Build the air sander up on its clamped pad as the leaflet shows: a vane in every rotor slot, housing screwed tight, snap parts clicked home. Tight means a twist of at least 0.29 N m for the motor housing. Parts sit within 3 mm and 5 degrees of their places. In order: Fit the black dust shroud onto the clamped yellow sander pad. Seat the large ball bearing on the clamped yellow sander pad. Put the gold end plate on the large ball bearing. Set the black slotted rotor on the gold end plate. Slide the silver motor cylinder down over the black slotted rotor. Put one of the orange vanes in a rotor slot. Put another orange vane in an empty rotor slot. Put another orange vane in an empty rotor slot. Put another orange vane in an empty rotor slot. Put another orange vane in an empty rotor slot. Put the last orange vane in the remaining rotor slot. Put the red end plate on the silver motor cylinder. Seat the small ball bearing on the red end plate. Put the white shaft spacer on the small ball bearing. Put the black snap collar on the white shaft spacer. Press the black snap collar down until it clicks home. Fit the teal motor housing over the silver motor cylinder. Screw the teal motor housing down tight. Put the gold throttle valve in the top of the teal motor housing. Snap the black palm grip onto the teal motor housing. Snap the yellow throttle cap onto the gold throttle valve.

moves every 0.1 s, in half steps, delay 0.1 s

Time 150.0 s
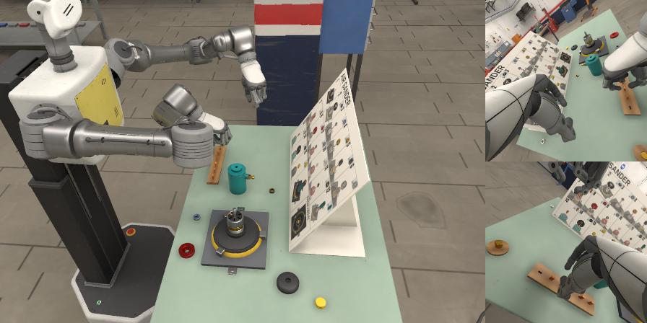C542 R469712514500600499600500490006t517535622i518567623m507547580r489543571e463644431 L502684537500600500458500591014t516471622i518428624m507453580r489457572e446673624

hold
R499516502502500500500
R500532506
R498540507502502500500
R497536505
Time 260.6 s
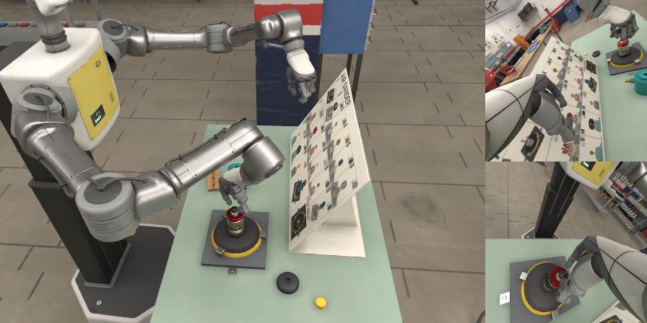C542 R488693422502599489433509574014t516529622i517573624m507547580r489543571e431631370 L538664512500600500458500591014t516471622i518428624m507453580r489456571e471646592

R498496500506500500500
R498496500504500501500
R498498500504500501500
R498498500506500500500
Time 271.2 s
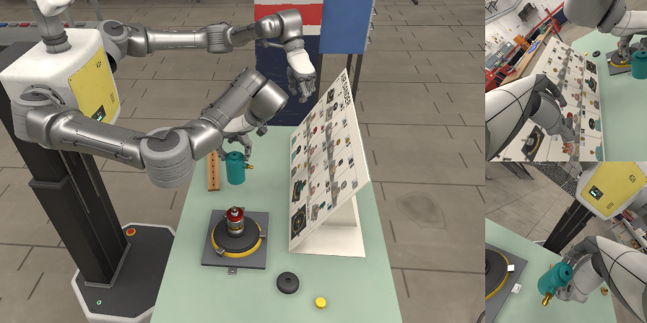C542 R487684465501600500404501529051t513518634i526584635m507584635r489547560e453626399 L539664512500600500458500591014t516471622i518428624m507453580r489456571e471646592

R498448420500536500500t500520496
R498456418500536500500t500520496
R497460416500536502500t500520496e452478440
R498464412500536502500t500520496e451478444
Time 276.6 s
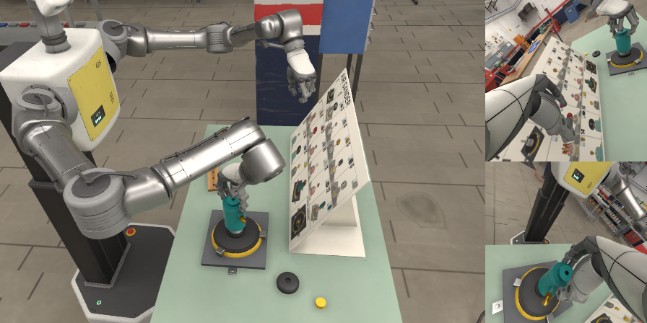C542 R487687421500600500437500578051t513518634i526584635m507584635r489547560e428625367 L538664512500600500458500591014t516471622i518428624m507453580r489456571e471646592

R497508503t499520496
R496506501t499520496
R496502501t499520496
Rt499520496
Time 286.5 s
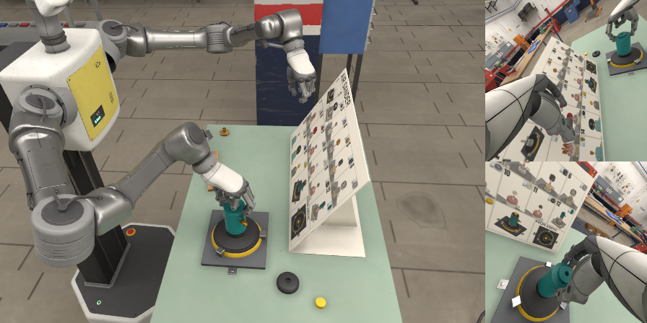C542 R487690422501600501589500454051t513515634i525582636m506582635r489546560e414632357 L538664512500600500458500591014t516471622i518428624m507453580r489456571e471646591

Rt502520497
R500498500t501520497
Rt501520497
R498498500500500500500t501520497
Rt501520497
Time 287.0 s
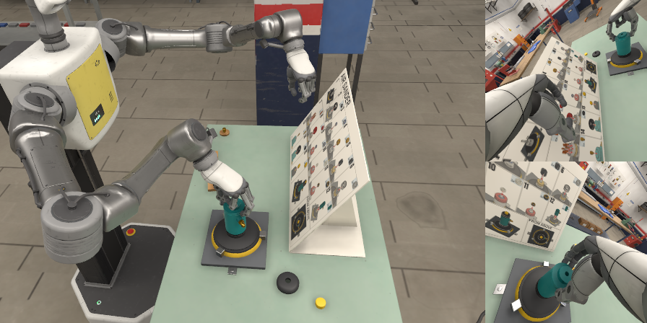C542 R487690422501600500586499448051t513515634i525582636m506582635r489546560e417632359 L538664512500600500458500591014t516471622i518428624m507453580r489456571e471646592

Rt501520497
Rt501520497
Rt501518498i500494499
R500498502t500508499i500497499m500497499
Rt500499500i499500500m500501500
R500498502500488502500i500501500
R500498502499474502500i500501500m500501500
R498498500498454500500t500501500i500502500m500501500
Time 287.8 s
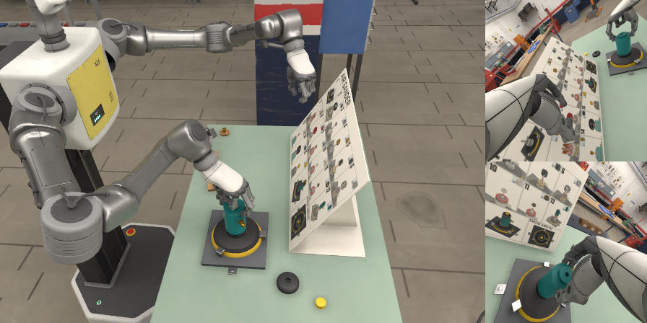C542 R488690422500600500587500451054t512512634i525583635m506583635r489546560e416632359 L539664512500600500458500591014t516471622i518428624m507453580r489456571e471646592

R496498501500434500500t500499500i500503500m500502500
R496498501502416500500t499496500i500507500m500507500r500499502
R496500499502402501500t499496500m500507500r500499505e444458475 Le502502493
R496498499502400500500t500498500r500499506
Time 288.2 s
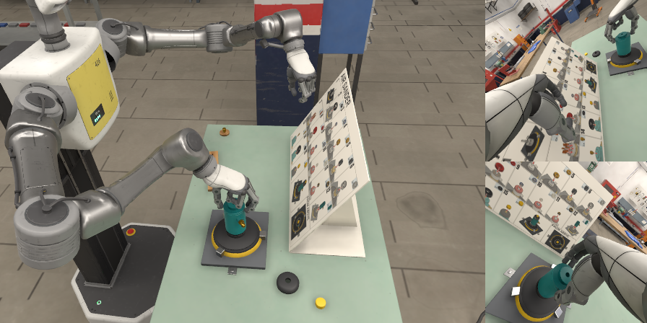C542 R488690422500600499600500495060t512511634i525587635m506586635r489546561e407628354 L538664512500600500458500591014t516471622i518428624m507453580r489456571e471646592

R496496501502406500500t500501500i500502500m501502500r500499506e483446496
R499496502502412500500t500502500r500499505
R500496500502418500500r500499504
R500496500502422500500r500499503
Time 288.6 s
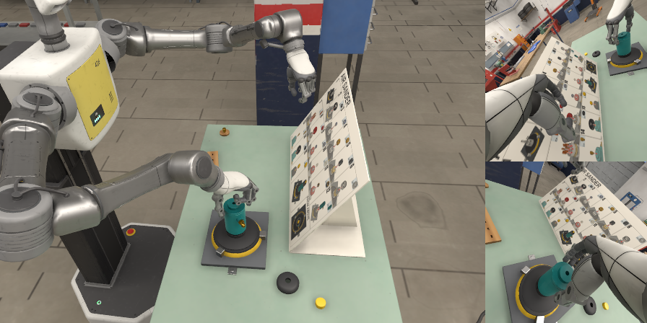C542 R487691422500600498579501561065t512509634i525591635m507591635r489544568e402617352 L538664512500600500458500591014t516471622i518428624m507453580r489456571e471646592

R499496502502416501500e543522516
R497496503502406501500
R495496505502398501500
R495496505500394502500
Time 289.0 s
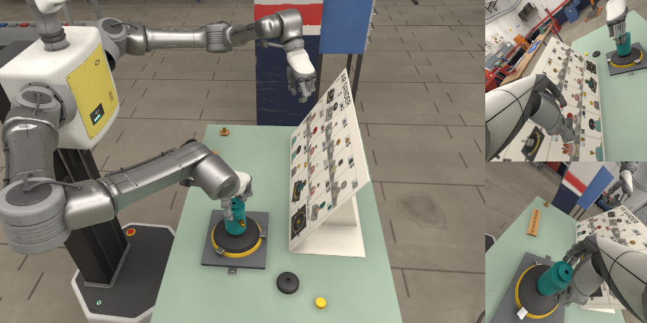C542 R488691421501600499529501596065t512510634i525591635m507591635r489543571e409619355 L538664512500600500458500591014t516471622i518428624m507453580r489456571e471645592

R495496505501394504500
R497496505499392504500
R497496505499398502500e586512565
R497496505499410502500e573498562
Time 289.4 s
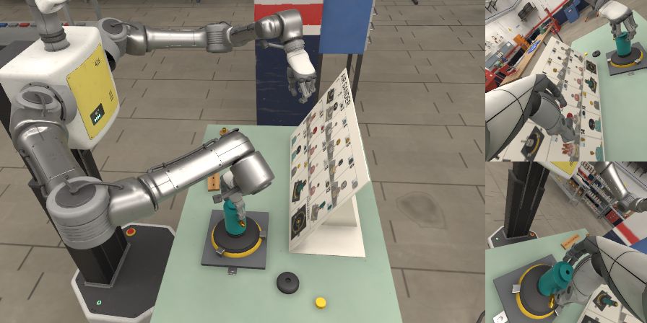C542 R487690421501600500461500592065t512510634i525591635m507591635r489543571e425627364 L539664512500600500458500591014t516471622i518428624m507453580r489456571e471646592

R497494503499428502500t501503500i500496500m500496500
R497496503499446502500t501505500i500495500m500495500
R496498501498466500500i500495500m500495500
Rt501504500i500495500m500495500
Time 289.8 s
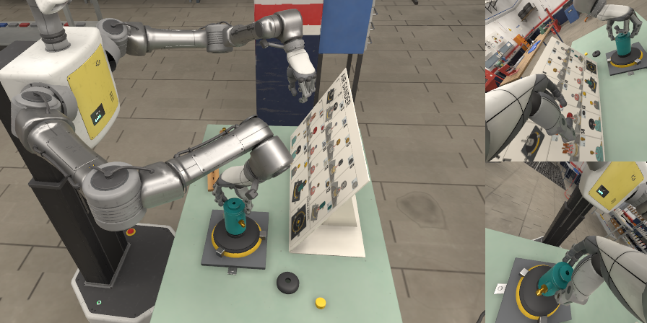C542 R487690421500600500413500550059t512513634i525588635m507588635r489543571e435627373 L538664512500600500458500591014t516471622i518428624m507453580r489456571e471646592

Rt501504500i500495500m500499500
Rt501504500i501500500
R498498500500508500500t500503500i500499500m500497499
R499498502500522500500t500509499i499495500m500494499r500501498
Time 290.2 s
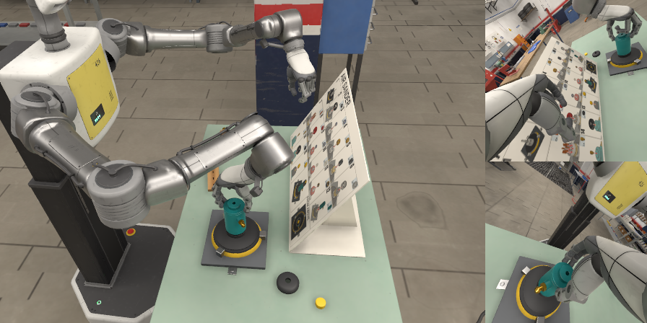C542 R487690421500600500411500545054t513516634i526585636m507586636r489543571e436627374 L538664512500600500458500591014t516471622i518428624m507453580r489456571e471646592

R496498501500540500500t501516498i499491499m500491498r500500497e486494485
R496498501500560500500t501517497r500500497
R496498501502580500500t501518497i499490498m500491498r500500497
R498498500502596500500t501518497r500500497e440486451
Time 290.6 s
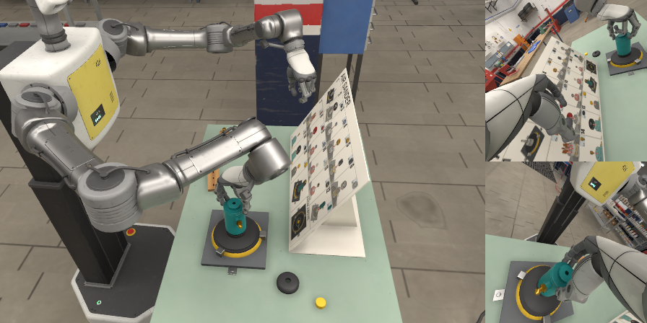C542 R487690422500600499427501568051t513517634i526584635m507584635r489543568e432625370 L539664512500600500458500591014t516471622i518428624m507453580r489456571e471646592

R496498501501604498500t501518497r500500497
R498498500501606498500t501518497i499491499r500500497
R498498500501604498500t501518497r500501497
R498500500501602498500t501518497r500501497e436462469
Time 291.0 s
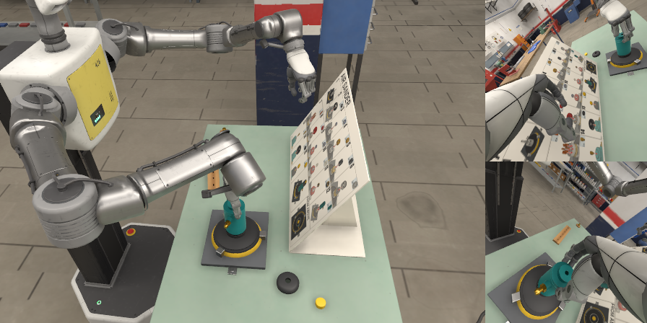C542 R487690422500600499493501600051t513517634i526584635m507584635r489544565e417621359 L538664512500600500458500591014t516471622i518428624m507453580r489456571e471646592

R498500500501596498500t501518497
R499498502501588498500t501518497r500501498
R499500502501580498500t501518497e467514484
R499500504500580498500t501518498r500501499e478560485
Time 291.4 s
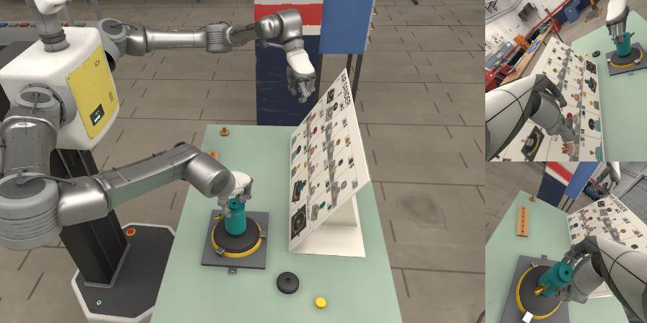C542 R487690422499600499560501580050t513517634i526584635m507584635r489545561e404614354 L538664512500600500458500591014t516471622i518428624m507453580r489456571e471646592

R499500504500588498500t501518497r499501499
R499498502499598496500t501519497
R500500502499604496500t502519497r500501500
R501500504500600498500t502519497
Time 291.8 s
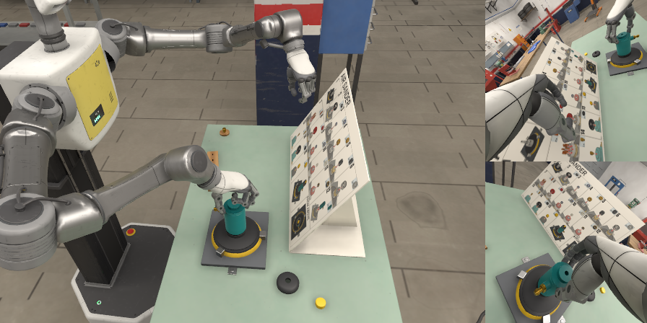C542 R487690421499600500596501527050t513516634i526583635m507583635r489546560e401625352 L538664511500600500458500591014t516471622i518428624m507453580r489456571e471646592

R501498504500590498500t502519497
R503498503498574499500t502519497
R502498501496554499500t502519497
R500498502496534501500t502520497m500494499
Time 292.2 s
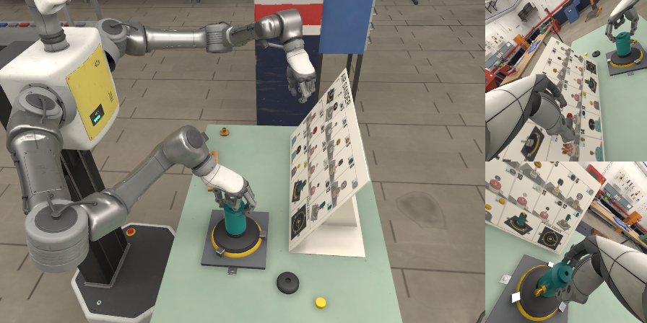C542 R487690421500600501595500467051t513516634i526583635m507583635r489547560e412635357 L538664512500600500458500591014t516471622i518428624m507453580r489456571e471646591

R500498502498516500500t502520497
Rt502520497
Rt502520497
Rt502520497
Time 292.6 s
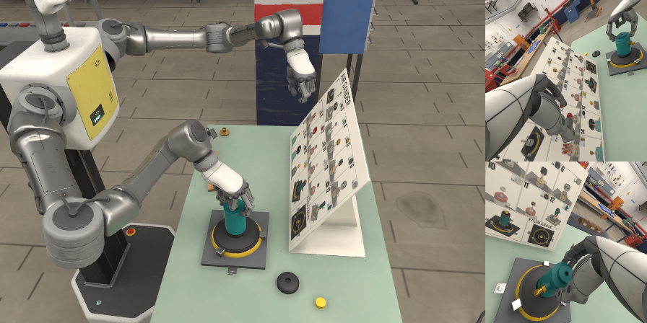C542 R487690421500600500586500448051t513515634i526582635m507582635r489547560e416636359 L538664512500600500458500591014t516471622i518428624m507453580r489456571e471646592

R499498502500500500500t502520497
Rt502520497
Rt502520497
Rt502520497
Rt501513498i499495499m500496499
R500498502t500503500i500499500m500499500
R502498501500496500500t500499500i500501500m500501500
R501498504500482500500
R499498502500464500500t500501500i500501500m500501500
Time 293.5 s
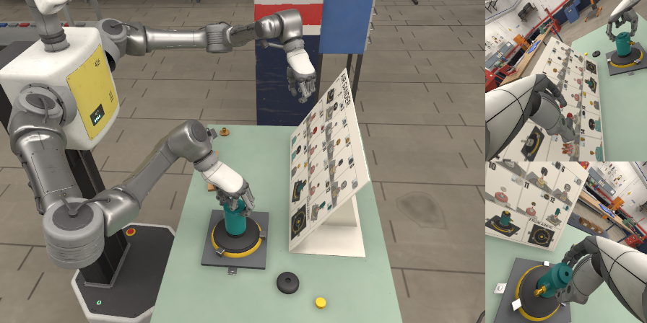C542 R488690421500600500586500449053t512513634i526583635m507583635r489547560e416636359 L538664512500600500458500591014t516471622i518428624m507453580r489456571e471646592

R498498500500444498500t500501500i500502500m500501500
R498498500500426498500t500497500i500504500m500504500
R496498501500410500500t499496500i500507500m500507500r500498504e443460471
R496498501502400500500r500499505
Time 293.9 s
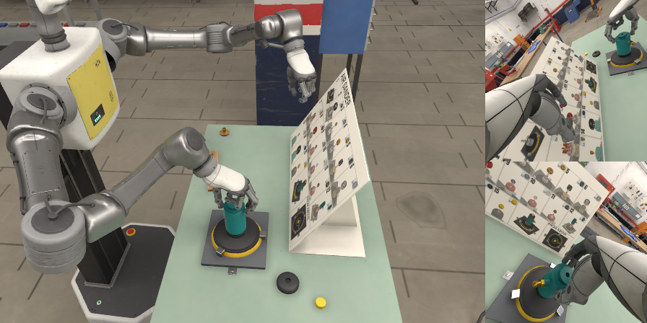C542 R488690422500600500598500479056t512512634i526585635m507584635r489547560e408633354 L539664512500600500458500591014t516471622i518428624m507453580r489456571e471646592

R498496500502400500500t500499500r500499506
R498496499502406500500t500501500r500499506e491442498
R498496500502412500500t500502500
R500494500502418500500r500499504
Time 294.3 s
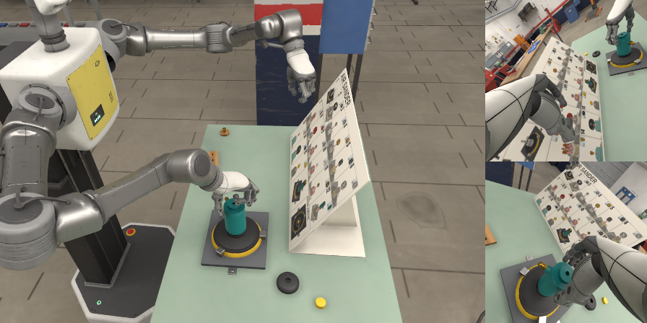C542 R487691422499600498583501556066t512509634i526591635m507591635r489545567e401622352 L538664512500600500458500591014t516471622i518428624m507453580r489456571e471646592

R498496500502418501500r500499502e542482520
R497496503502414501500
R497494505502406501500
R497496505500400502500e576532539
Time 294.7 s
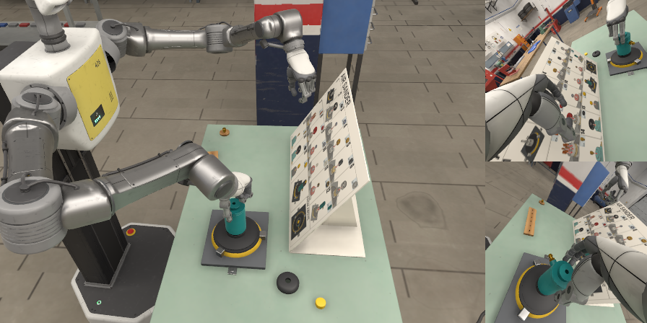C542 R487691421500600499535501594064t512510634i526591635m507591635r489544571e408617355 L538664512500600500458500591014t516471622i518428624m507453580r489456571e471646592

R497496505500396502500
R497496505500394502500
R495498503499394502500e586528563
R497498503497404503500
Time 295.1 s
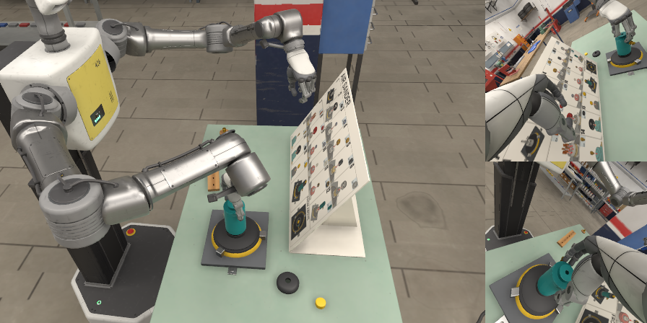C542 R487690421501600501461500592064t512510634i526591635m507591635r489543571e423624363 L539664512500600500458500591014t516471622i518428624m507453580r489456571e471646592

R497496503497418503500t500501500i500498500m500498500e566510556
R496498501499438502500t501505500i500495500m500495500
R496498501499456502500i500495500
R498498500498476500500t501504500i500495500m500495500
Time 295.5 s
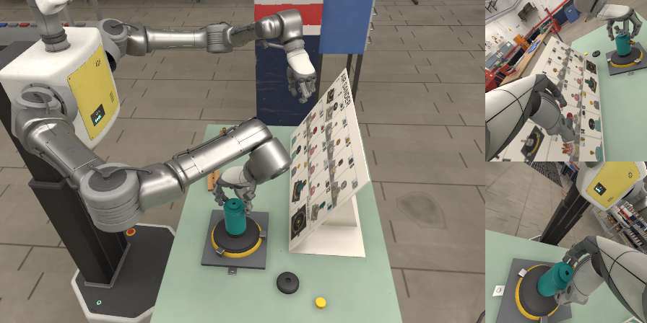C542 R487690421500600501416500554061t512512634i526589635m507589635r489543571e434627373 L539664512500600500458500591014t516471622i518428624m507453580r489456571e471646592

Rt501504500i500495500m500495500
Rt501504500i499500500m500499500
R498498500498504500500t500501500i500499500
R498498500498516500500t500507499i499496500m500496499r500500499
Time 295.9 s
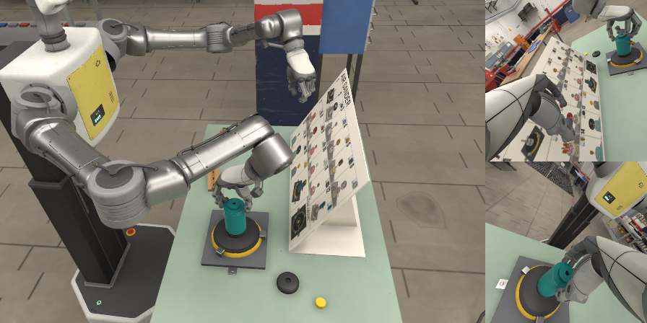C542 R487690422500600500410500544054t513516634i526585635m507585636r489543571e436627374 L538664512500600500458500591014t516471622i518428624m507453580r489456571e471646592

R498498500500530500500t501513498i500492499m500492498r500500497
R496498501500550500500t501517497i499491499m500491498e478494477 Le502500493
R496498501500570498500t501516498r500500497
R496498501501586498500t501518497i499490499m499491498r500500497
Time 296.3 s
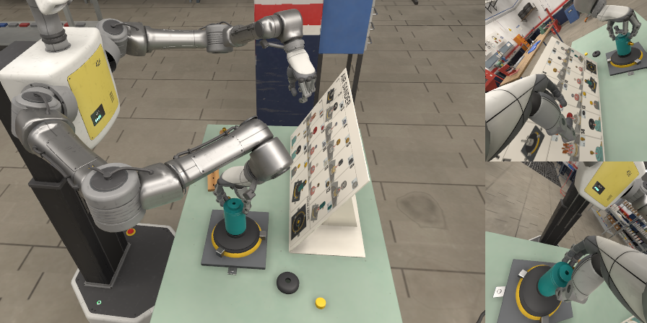C542 R487690422500600499423500563051t513517634i526584635m507584635r489543569e433626371 L539664512500600500458500591014t516471622i518428624m507453580r489456571e471646592

R496498501502598500500t501518497r500500497e433488449
R498498500502604500500t501518497i499491499r500500497
R498498500501606498500t501518497r500501497e429474454
R498498500501604498500t501518498m500492499r500501497
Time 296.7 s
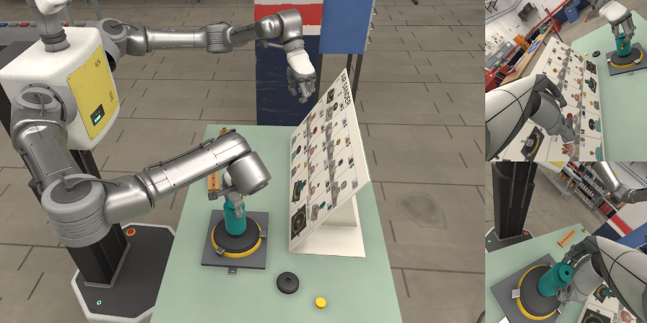C542 R487691422499600499472501596050t513517634i526584635m506584635r489544565e419623361 L538664512500600500458500591014t516471622i518428624m507453580r489456571e471646592

R498500500500600498500t501518497r500501497
R500500500500592498500t501518497r500501498
R499500502501582498500t501518497
R499500502501578498500t501518497r500502499e472518486
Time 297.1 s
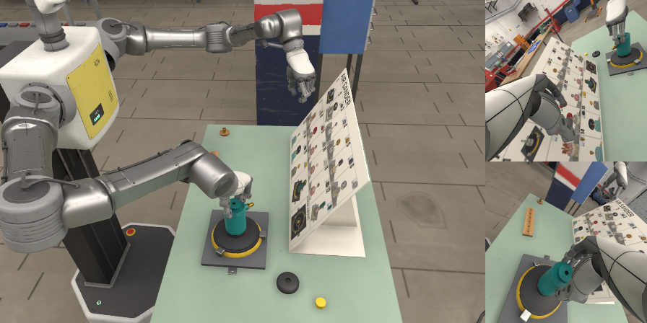C542 R487691422499600499546502589050t513517634i526584635m507584635r489545562e406616354 L538664512500600500458500591014t516471622i518428624m507453580r489456571e471646592

R499500504500584498500t501518497e480562486
R499500504499590496500t501518497
R500500502499596496500t501518497
R500500502500600498500t501519497
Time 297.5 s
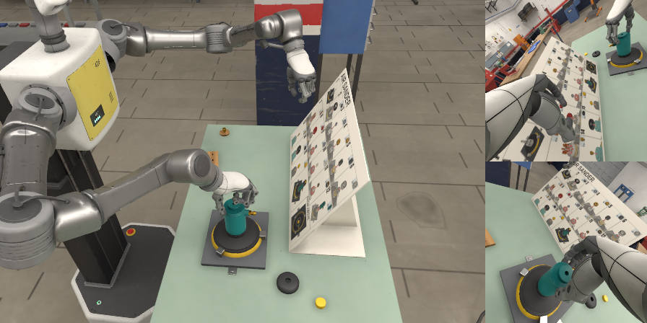C542 R487691422498600500589502546050t513516634i526583635m506583635r489547560e401624351 L538664512500600500458500591014t516471622i518428624m507453580r489456571e471646591

R501498504500594498500t501519497
R501498504498582499500t501519497
R502498501498562500500t501519497
R500498502498544500500t501519497m501494498
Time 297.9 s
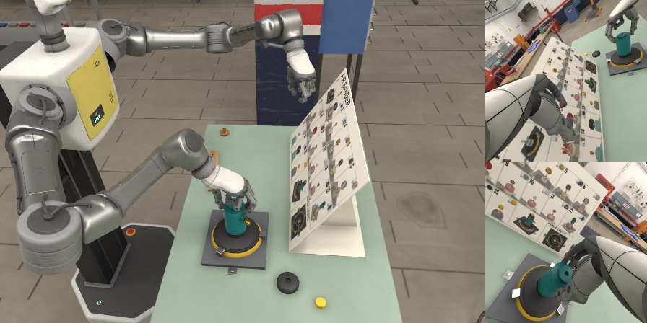C542 R487691421500600501596500472050t513516634i526582635m506582635r489547560e410634355 L538664512500600500458500591014t516471622i518428624m507453580r489456571e471646591

R500498502496526501500t501520497i499493499m501495499
Rt501520497
Rt501520497
Rt501520497
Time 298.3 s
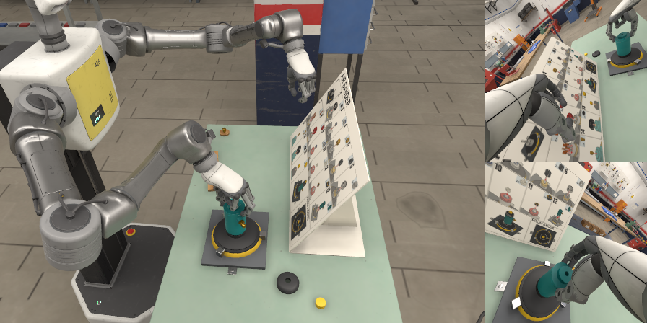C542 R487691421500600500588500452051t513515634i526582635m507582635r489547560e415637359 L538664512500600500458500591014t516471622i518428624m507453580r489456571e471646591

R499498502500500500500t501520497
Rt501520497
Rt501520497
Rt501519497
Rt501518498i499494499
R500498502t500508499i499497499m500497499
Rt500499500i500501500m500501500
R503498503500488500500
R501498504500474500500m500501500
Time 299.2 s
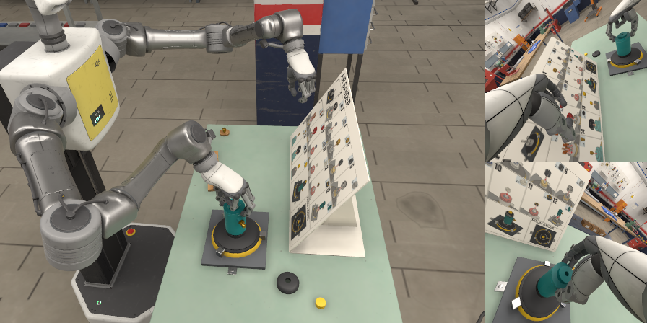C542 R488691422500600500588500453054t513513634i526583635m507583635r489547560e415637359 L538664512500600500458500591014t516471622i518428624m507453580r489456571e471646591

R498498500500454500500t500501500i500501500m500501500
R496498501500436500500t500499500i500502500m500502500
R496498499500418500500t499496500i500507500m500507500r500499502
R496498499502404500500i500507500r500498505e448454474
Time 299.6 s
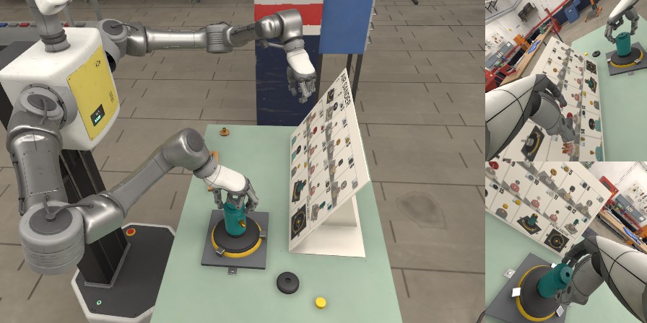C542 R488691422499600499599501490057t512512634i526585635m507585635r489547560e409634355 L538664512500600500458500591014t516471622i518428624m507453580r489456571e471646592

R498498500501400498500t500498500r500499506
R498496500502406500500t500501500r500499506e486444495
R498496500502410500500r500499505
R500496500502414500500r500498504
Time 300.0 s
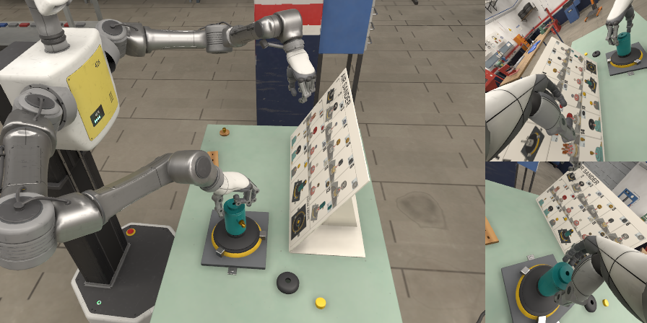C542 R487691422499600498581502558065t512510634i526591635m507591635r489545568e401623351 L538664512500600500458500591014t516471622i518428624m507453580r489456571e471646592

R498496500502416500500r500499503e540476519
R496496501502412501500
R497494503502404501500
R495496505500398502500e580534540
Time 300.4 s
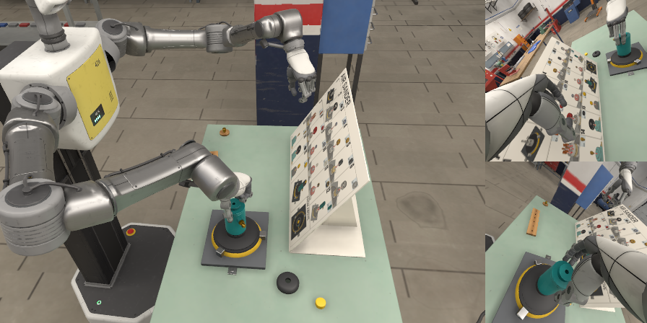C542 R488691421501600499538501592065t512510634i526591635m507591635r489543571e407618354 L538664512500600500458500591014t516471622i518428624m507453580r489456571e471646592

R497496505500394502500
R497496505500394502500
R497496505499394504500e590524564
R497496503499404502500
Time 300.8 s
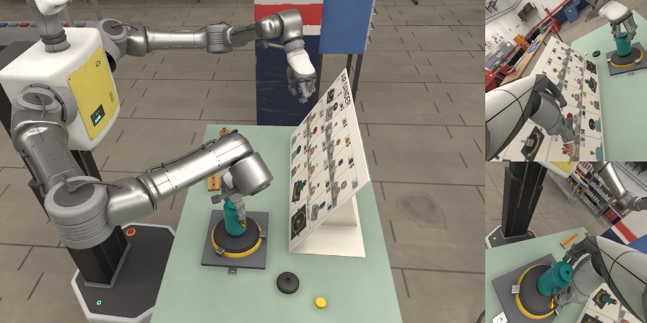C542 R487691421502600501464500593065t512510634i526591635m507591635r489544571e422625362 L539664512500600500458500591014t516471622i518428624m507453580r489456571e471646592

R497496503499416502500t500501500i500498500m500499500
R494500501497434503500t501504500i500495500m500495500
R496498501496452501500t501505500i500495500e538500538
R498498500498474500500t501505500i500495500m500495500
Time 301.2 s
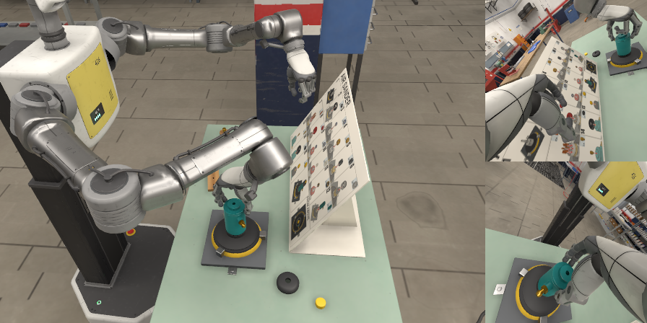C542 R487691421500600501416500555062t512511634i526589635m507589635r489544571e434628372 L538664512500600500458500591014t516471622i518428624m507453580r489456571e471645592

Rt501504500i500495500m500495500
Rt501504500i500495500m500501500
Rt500501500i499499500m500499500
R498498500500512500500t500507499i499497500m500496499r500500499
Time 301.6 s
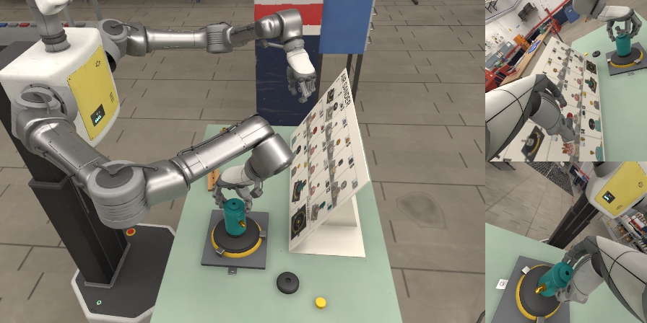C542 R487691422500600500411500545054t513516634i526585635m507586636r489544571e436627374 L538664512500600500458500591014t516471622i518428624m507453580r489456571e471646592

R499498502500526500500t501514498i499494499m500492498r500500497
R496498501500546500500t501517498i499491499m500491498
R496498501500564500500t501516498r500500497
R496498501500582500500t501518498i499490499m500491499r500500497e453490460
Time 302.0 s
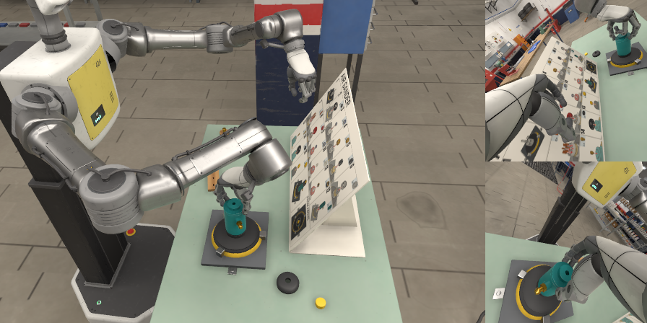C542 R487691422500600500421500561051t513517634i526585635m507585635r489544569e433627371 L539664512500600500458500591014t516471622i518428624m507453580r489456571e471646592

R496498501500596500500t501518497m500491498r500500497
R498498500501602498500t501518497r500500497
R498498500501604498500t501518497r500501497e424474451
R498500500501606498500t501518497r500501497
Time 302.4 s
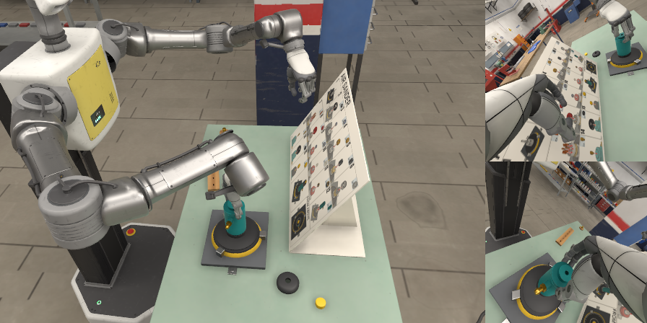C542 R487691422499600499486501599050t513517634i526584635m507584635r489544565e420624361 L538664512500600500458500591014t516471622i518428624m507453580r489456571e471646592

R500500500500604498500t501518497r500501497
R500500500501596498500t501518497r500501498
R499500502501586498500t501518497r500501498
R499500502501582498500t501518497m499492499r500501499e467520484
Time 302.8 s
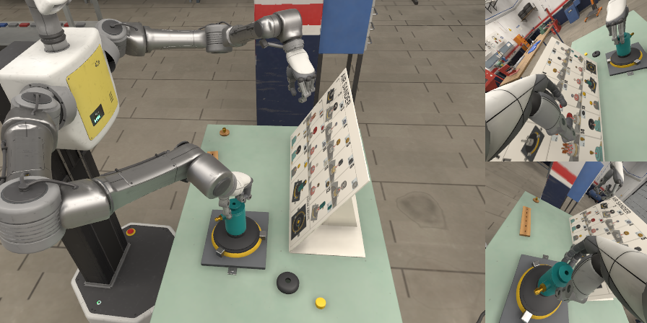C542 R487691422499600499550502587050t513517634i527584635m507584635r489545561e406617354 L538664512500600500458500591014t516471622i518428624m507453580r489456571e471646592

R499500504500584498500t501518497r500501499e478564485
R499498504499588496500t501518497
R500500502499596496500t501518497
R500500502500600498500t501519497i499492499
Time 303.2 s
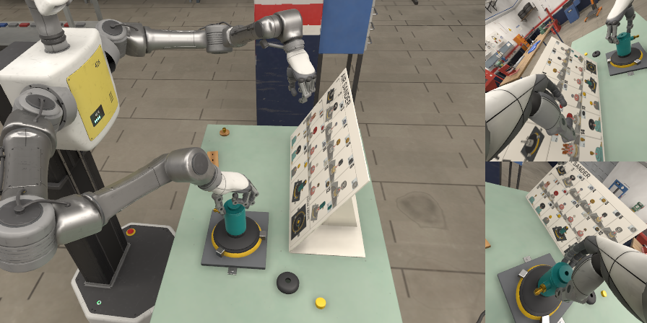C542 R487691422499600500595501533050t513516634i526583635m507583635r489546560e401625351 L538664511500600500458500591014t516471622i518428624m507453580r489456571e471646591

R500498502500594498500t501519497
R502498501498580499500t501519497m500494499
R502498501496562499500t501519497
R500498502496544501500t501519497
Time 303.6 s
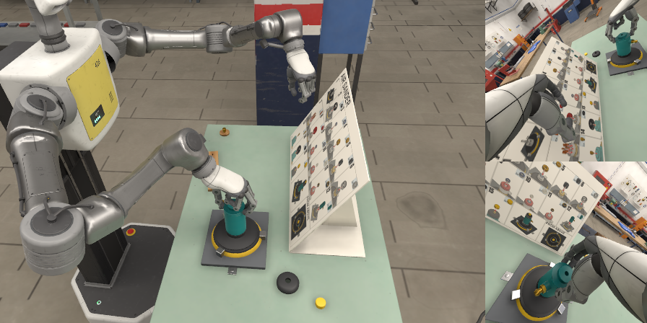C542 R487691422500600501595500469051t513515634i526582635m506582635r489546560e409635355 L538664512500600500458500591014t516471622i518428624m507453580r489456571e471646591

R500498502498524500500t501520497
Rt501519497
Rt501520497
Rt501519497
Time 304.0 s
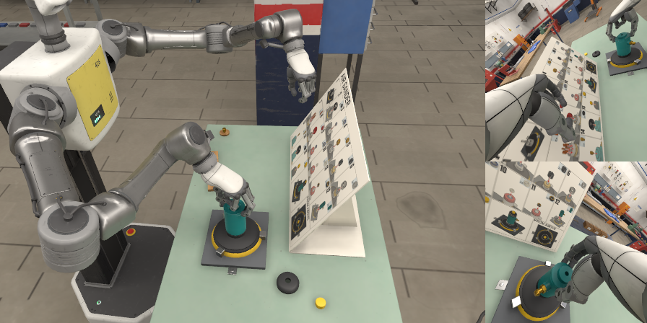C542 R487691422500600500589500455051t513515634i526582635m506582635r489546560e414638358 L538664512500600500458500591014t516471622i518428624m507453580r489456571e471646591

R499498502500500500500t501519497
Rt501519497
Rt501520497
Rt501519497
Rt501517498i499494499
R500498502t500508499i499497499m500498499
Rt500499500i500501500m500501500
R502498501498490500500
R500498502498474500500m500501500
R499498502500456500500t500501500i500501500m500501500
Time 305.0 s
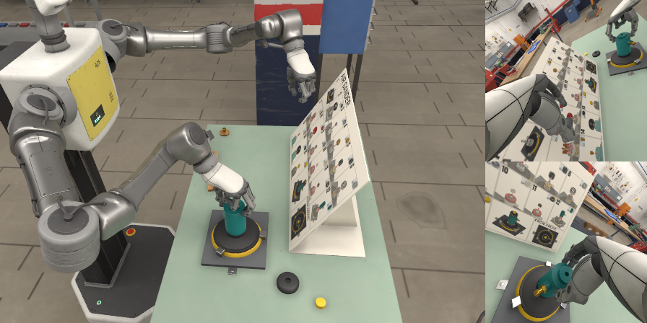C542 R488691422500600500591500458054t512513634i526583635m506583635r489546560e414637358 L538664512500600500458500591014t516471622i518428624m507453580r489456571e471646591

R496498501500438500500t500499500i500502500m500502500
R496498499500418500500t499496500i500507500m500506500r500499502
R498498499502404500500t499496500i500507500m500507500r500498505e450452475
R498498500504402499500t500498500r500497507
